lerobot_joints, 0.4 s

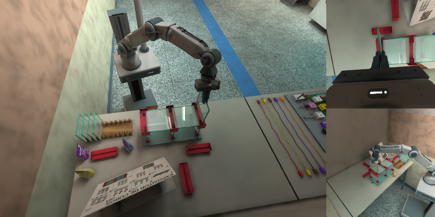R joints -30 45 -7 49 -10 69 41, 718 276 1187, 36 -9 -93, -22 -98 1, 4. Torso joints 594. Base. Camera 1059 -78 1825, -50 17 -85, 35 94 -1
{"j1.pos": -29.9, "j2.pos": 45.4, "j3.pos": -6.7, "j4.pos": 49.2, "j5.pos": -9.5, "j6.pos": 68.9, "j7.pos": 40.6, "grip.pos": 3, "t1.pos": 594.3, "forward.pos": 0.0, "left.pos": 0.0, "turn_left.pos": 0.0}

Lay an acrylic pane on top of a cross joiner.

{"j1.pos": -30.0, "j2.pos": 45.1, "j3.pos": -6.7, "j4.pos": 51.3, "j5.pos": -9.6, "j6.pos": 66.9, "j7.pos": 40.8, "grip.pos": 0, "t1.pos": 594.3, "forward.pos": 0.1, "left.pos": 0.0, "turn_left.pos": 0.0}
